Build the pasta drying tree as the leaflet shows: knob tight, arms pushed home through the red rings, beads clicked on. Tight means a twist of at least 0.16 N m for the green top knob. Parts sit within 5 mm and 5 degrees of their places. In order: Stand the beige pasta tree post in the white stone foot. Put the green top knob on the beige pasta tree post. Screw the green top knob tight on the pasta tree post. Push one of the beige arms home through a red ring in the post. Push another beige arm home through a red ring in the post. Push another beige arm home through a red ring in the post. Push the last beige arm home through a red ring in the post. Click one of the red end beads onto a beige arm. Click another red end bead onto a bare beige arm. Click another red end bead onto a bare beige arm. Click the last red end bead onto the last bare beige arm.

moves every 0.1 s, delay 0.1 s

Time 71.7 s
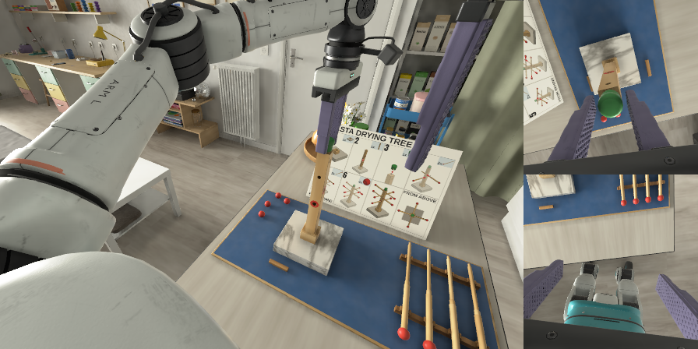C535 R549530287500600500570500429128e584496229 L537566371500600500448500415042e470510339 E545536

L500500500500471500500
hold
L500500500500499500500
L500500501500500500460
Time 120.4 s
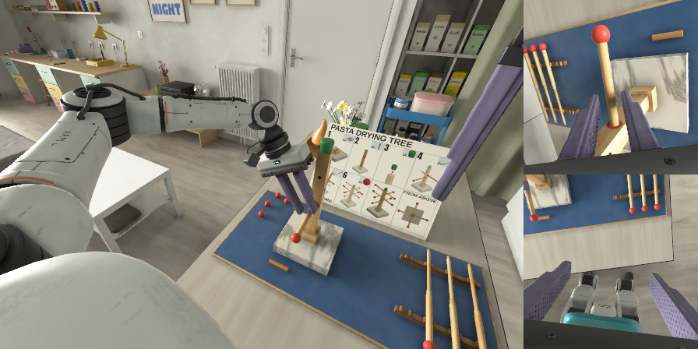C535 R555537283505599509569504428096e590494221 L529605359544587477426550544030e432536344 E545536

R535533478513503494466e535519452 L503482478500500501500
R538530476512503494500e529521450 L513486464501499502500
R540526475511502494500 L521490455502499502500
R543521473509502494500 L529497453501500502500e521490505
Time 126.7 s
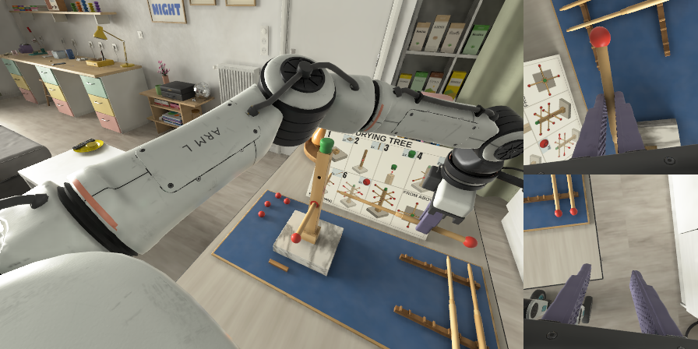C535 R608572236517597517570500429054e608526153 L591600342512597523446526420012e508522321 E545536

L492498505500495500500
L495500503
hold
L500500500500500501500
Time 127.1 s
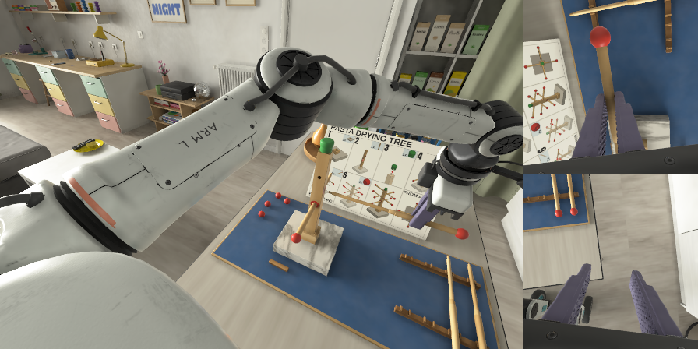C535 R608571236517597517570500429054e608526152 L588599344510597524452526416012e507520322 E545536

hold
hold
hold
L498500501
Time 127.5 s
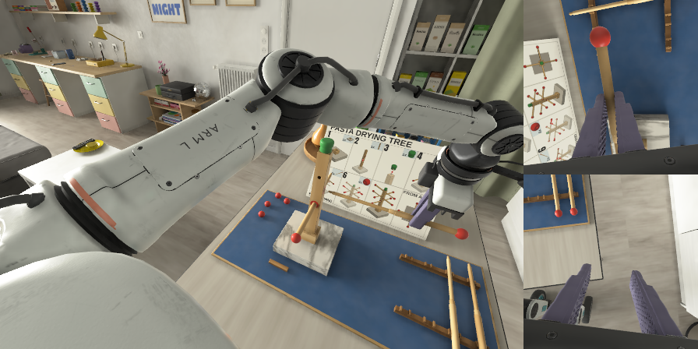C535 R608572236517597517570500429054e608526153 L588599344509597524452526416012e508520321 E545536

L497500502500499500500
L496500503
L496500503
L496500503
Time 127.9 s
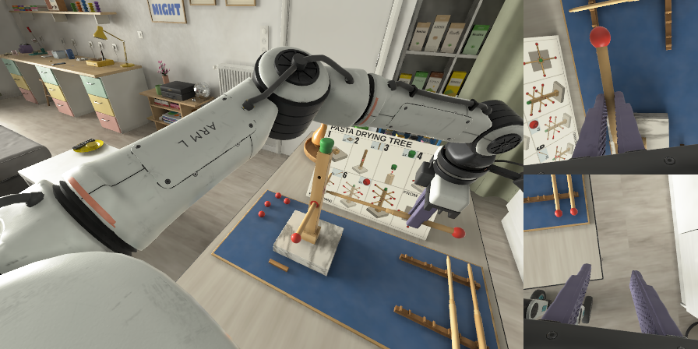C535 R608572236517597517570500429054e608526153 L586599345509597524453526416012e507520322 E545536

L496500502
L496500502
L495500503
L495500503
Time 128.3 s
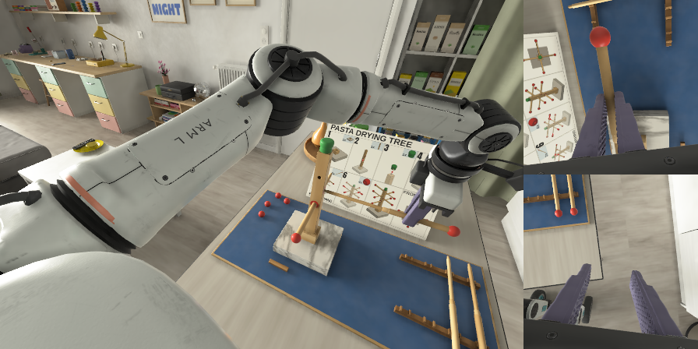C535 R608572236517597517570500429054e608526153 L584599346509597524453526416012e505520324 E545536

L496500502
L496500502
L496500502
hold
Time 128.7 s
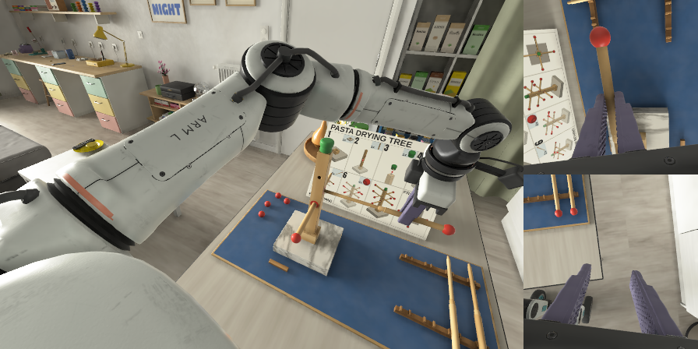C535 R608572236517597517570500429054e608526153 L582599347509597524453526416012e503519325 E545536

hold
L500500500
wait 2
L496500502
L492500505
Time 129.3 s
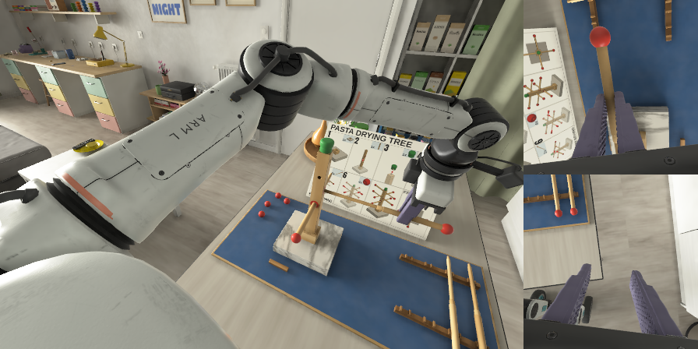C535 R608572236517597517570500429054e608526153 L582599347509597524453526416012e502519326 E545536

L485500508
L479500512
L476500514500500500500e478491512
L475499514
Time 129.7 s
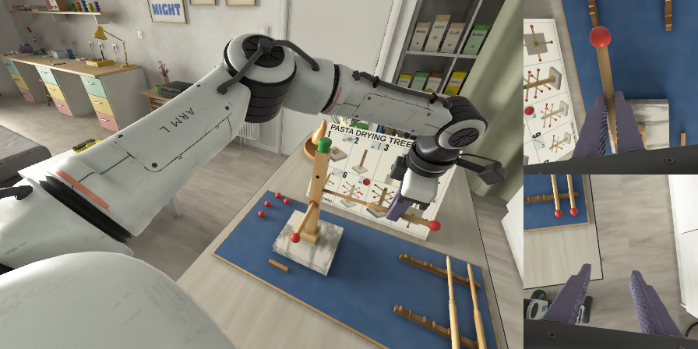C535 R608572236517597517570500429054e608526153 L576599350509597525453526416012e496517330 E545536

L475500513
L475500514
L475500514
L476500514
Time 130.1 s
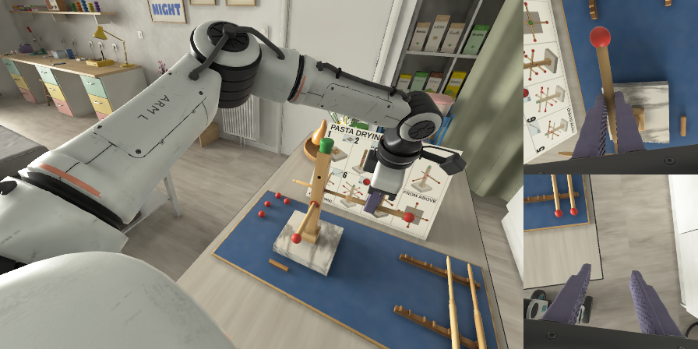C535 R608572236517597517570500429054e608526152 L565599357509596525453526416012e486514335 E545536

L477500513
L480500511e482496505
L485500508
L489500506
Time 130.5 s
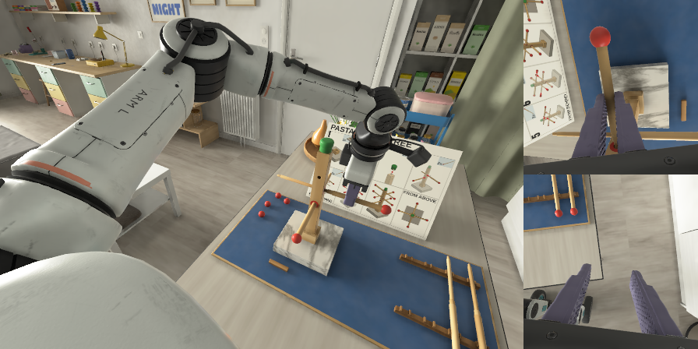C535 R608572236517597517570500429054e608526152 L555599362510596525453526416012e476513339 E545536

L491500505
L493500504
L495500503
L497500502
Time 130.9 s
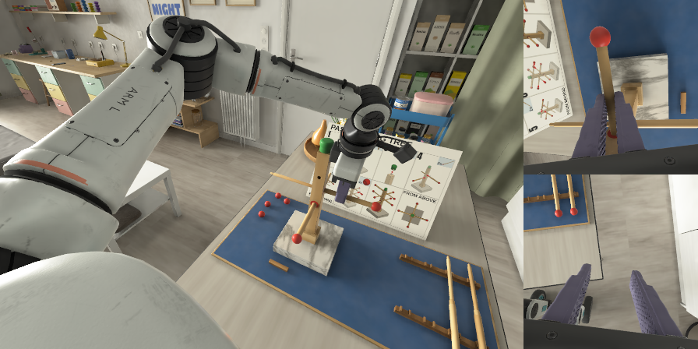C535 R608572236517597517570500429054e608526152 L551599365509597524453526416012e472513340 E545536

hold
L499500501
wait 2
L499500501501500500518
hold
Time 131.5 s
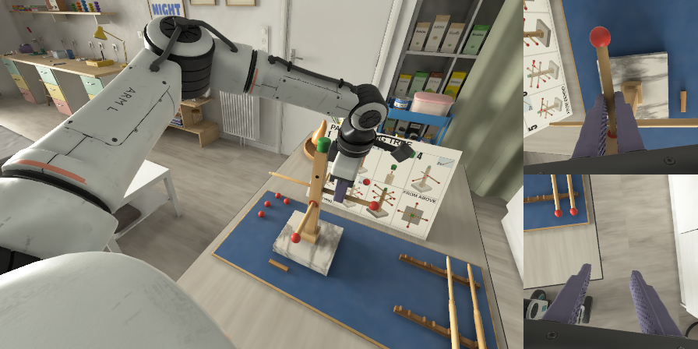C535 R608572236517597517570500429054e608526153 L550599365509597524453526416012e472513340 E545536

hold
hold
hold
hold
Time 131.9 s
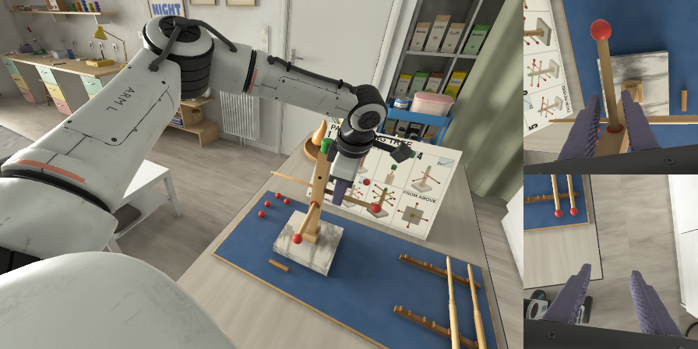C535 R608572236517597517570500429054e608526152 L550599365509596525453526416030e471513340 E545536

hold
hold
hold
L500497499
L500493497
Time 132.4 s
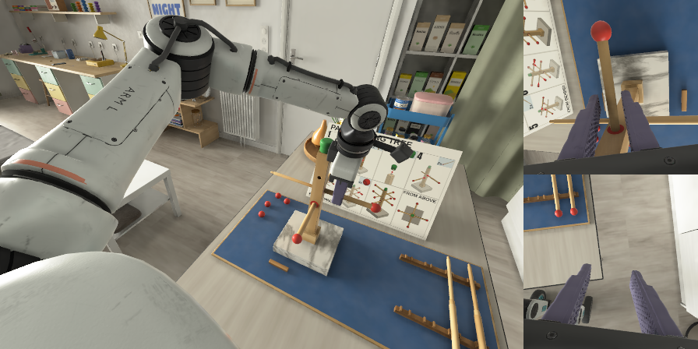C535 R608572236517597517570500429054e608526153 L550599365509596525453527416030e471513340 E545536

L499486496499501500500
L500481493
L505482484498505500500
L511485474496511500500e502492496
